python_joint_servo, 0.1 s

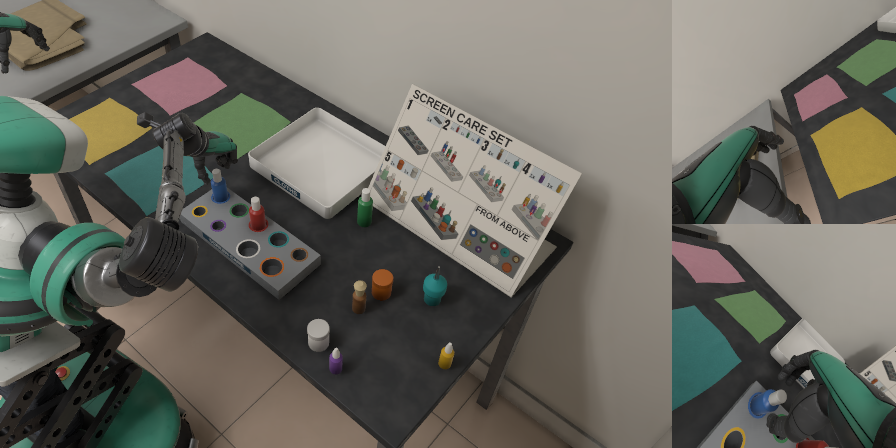R joints 26 131 25 129 109 -55 51, 497 -197 122, 0 0 -100, 100 6 0, 48, tips 15 15 124, 24 78 125, 6 78 125, -10 40 66, -21 39 60. L joints 147 86 -74 111 94 -101 26, 469 382 215, 0 0 -100, -100 0 0, 96, tips 15 12 123, 21 -106 124, 4 -106 125, -13 -107 122, -28 -104 102. Torso joints 59. Base. Camera -216 -1005 1124, 55 37 -75, 56 -83 1
right.servo_j([0.453, 2.295, 0.429, 2.253, 1.907, -0.963, 0.897])
right.gripper.move(0.048)
right.move_thumb(0.015, 0.015, 0.124)
right.move_index(0.024, 0.078, 0.125)
right.move_middle(0.006, 0.078, 0.125)
right.move_ring(-0.010, 0.040, 0.066)
right.move_little(-0.021, 0.039, 0.060)
left.servo_j([2.562, 1.501, -1.292, 1.945, 1.640, -1.760, 0.450])
left.gripper.move(0.096)
left.move_thumb(0.015, 0.012, 0.123)
left.move_index(0.021, -0.106, 0.124)
left.move_middle(0.004, -0.106, 0.125)
left.move_ring(-0.013, -0.107, 0.122)
left.move_little(-0.028, -0.104, 0.102)
torso.move(0.059)
base.move(0.000, 0.000, 0.000)

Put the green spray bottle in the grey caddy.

right.servo_j([0.464, 2.290, 0.472, 2.180, 1.978, -1.032, 0.823])
right.gripper.move(0.049)
right.move_thumb(0.015, 0.014, 0.124)
right.move_middle(0.006, 0.079, 0.125)
right.move_ring(-0.010, 0.040, 0.065)
right.move_little(-0.021, 0.039, 0.059)
